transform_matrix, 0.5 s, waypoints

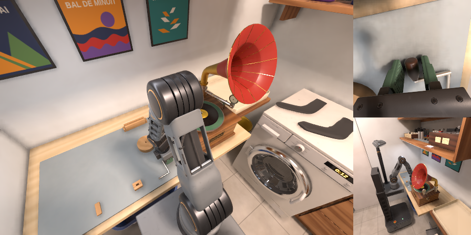R 351 -30 27, -8 -15 -99, -100 0 8, 34. Base. Camera 9 124 714, 59 -36 -72, -52 -85 0
matrix: 0.016 -0.997 -0.080 0.351 -0.989 -0.004 -0.145 -0.030 0.144 0.082 -0.986 0.027; gripper: 0.034
base: 0.000 0.000 0.000

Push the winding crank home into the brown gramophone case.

matrix: 0.017 -0.996 -0.083 0.351 -0.989 -0.005 -0.148 -0.030 0.147 0.084 -0.985 0.027; gripper: 0.000
